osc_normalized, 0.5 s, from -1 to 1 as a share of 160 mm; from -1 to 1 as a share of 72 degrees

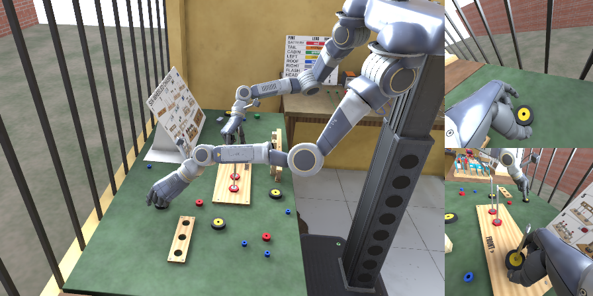R 470 -107 38, -28 31 -91, 70 71 3, 30, tips 16 13 124, 15 71 125, 6 45 63, -10 43 55, -22 42 51. L 705 226 36, 31 -28 -91, -71 -71 -3, 47, tips 15 -4 125, 15 -89 125, 6 -44 75, -10 -40 66, -22 -39 60. Base. Camera 424 1051 776, 8 -84 -53, -99 -10 1

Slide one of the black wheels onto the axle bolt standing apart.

[0.023, -0.021, 0.042, 0.000, 0.000, 0.000, 0.25, -0.001, -0.085, 0.006, -0.006, 0.083, 0.011, 0.000, 0.000, 0.000, 0.000, 0.000, 0.000, 0.000, 0.000, 0.000, -0.006, -0.005, 0.007, -0.005, 0.001, 0.007, 0.03, 0.000, 0.000, 0.000, 0.000, 0.000, 0.000, 0.000, 0.000, 0.000, 0.000, 0.000, 0.000, 0.000, 0.000, 0.000, 0.000, 0.000, 0.000]
